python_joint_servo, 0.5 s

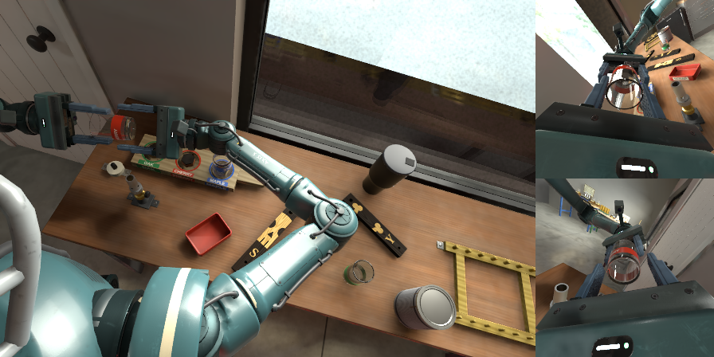R joints 70 51 -83 104 -8 37 -138, 442 -22 216, 0 100 -1, 77 1 64, 75. L joints 47 45 -53 105 141 -43 56, 440 19 216, 0 -100 0, -65 0 -76, 54. Torso joints 290. Base. Camera 65 -269 783, 45 -11 -89, 4 -99 14
right.servo_j([1.225, 0.892, -1.450, 1.824, -0.144, 0.646, -2.403])
right.gripper.move(0.075)
left.servo_j([0.827, 0.783, -0.929, 1.838, 2.459, -0.744, 0.983])
left.gripper.move(0.054)
torso.move(0.290)
base.move(0.000, 0.000, 0.000)

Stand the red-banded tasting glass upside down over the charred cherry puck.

right.servo_j([1.224, 0.886, -1.450, 1.825, -0.147, 0.638, -2.402])
right.gripper.move(0.050)
left.servo_j([0.825, 0.783, -0.927, 1.838, 2.462, -0.744, 0.981])
left.gripper.move(0.051)
